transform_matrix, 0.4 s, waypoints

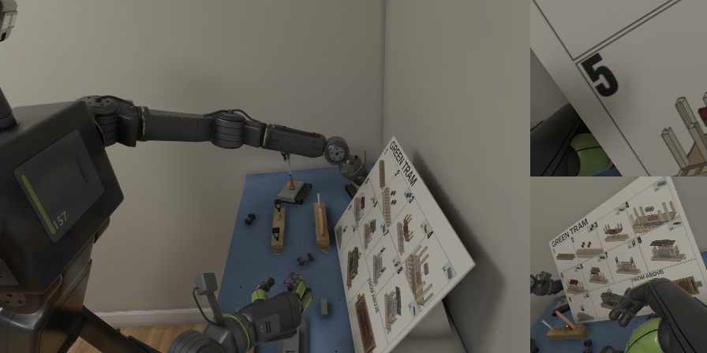R 462 -8 130, -5 94 -35, 100 5 0, 30, tips 15 24 124, 24 69 125, 6 69 126, -10 40 66, -21 39 59. L 681 343 12, 1 -19 -98, -100 -3 -1, 0, tips 33 -78 95, 29 -111 121, 5 -40 64, -10 -37 59, -22 -37 55. Base. Camera 571 -480 635, -20 85 -49, 98 14 -14
right matrix: -0.016 0.999 -0.045 0.462 0.349 0.048 0.936 -0.008 0.937 -0.001 -0.349 0.130; gripper: 0.030; thumb: 0.015 0.024 0.124; index: 0.024 0.069 0.125; middle: 0.006 0.069 0.126; ring: -0.010 0.040 0.066; little: -0.021 0.039 0.059
left matrix: 0.032 -0.999 0.012 0.681 -0.981 -0.034 -0.193 0.343 0.193 -0.006 -0.981 0.012; gripper: 0.000; thumb: 0.033 -0.078 0.095; index: 0.029 -0.111 0.121; middle: 0.005 -0.040 0.064; ring: -0.010 -0.037 0.059; little: -0.022 -0.037 0.055
base: 0.000 0.000 0.000

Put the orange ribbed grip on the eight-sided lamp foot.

right ring: -0.010 0.040 0.065
left matrix: 0.034 -0.999 0.006 0.673 -0.981 -0.034 -0.192 0.346 0.192 0.000 -0.981 0.011; index: 0.029 -0.109 0.122; ring: -0.010 -0.037 0.060; little: -0.023 -0.037 0.055
